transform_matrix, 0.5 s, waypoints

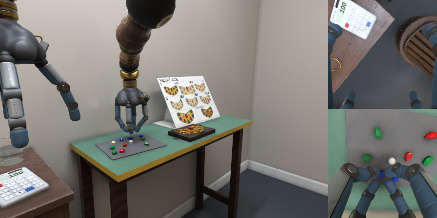R 768 -205 61, 0 -1 -100, 64 76 -1, 22, tips 0 -21 179, 21 0 179, 0 21 179, -21 0 179. L 469 220 223, 0 0 -100, 0 -100 0, 195, tips 0 110 179, 110 0 179, 0 -110 179, -110 0 179. Camera -4 240 323, 76 -62 -20, -63 -78 0
right matrix: -0.765 0.644 -0.002 0.768 0.644 0.765 -0.010 -0.205 -0.005 -0.009 -1.000 0.061; gripper: 0.022; thumb: 0.000 -0.021 0.179; index: 0.021 0.000 0.179; middle: 0.000 0.021 0.179; ring: -0.021 0.000 0.179
left matrix: 1.000 0.000 -0.002 0.469 0.000 -1.000 -0.001 0.220 -0.002 0.001 -1.000 0.223; gripper: 0.195; thumb: 0.000 0.110 0.179; index: 0.110 0.000 0.179; middle: 0.000 -0.110 0.179; ring: -0.110 0.000 0.179

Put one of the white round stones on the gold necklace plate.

right matrix: -0.766 0.643 0.001 0.775 0.643 0.766 -0.006 -0.180 -0.004 -0.004 -1.000 0.059; gripper: 0.021; thumb: 0.000 -0.020 0.179; ring: -0.020 0.000 0.179
left matrix: 1.000 0.000 -0.002 0.469 0.000 -1.000 0.000 0.220 -0.002 0.000 -1.000 0.223
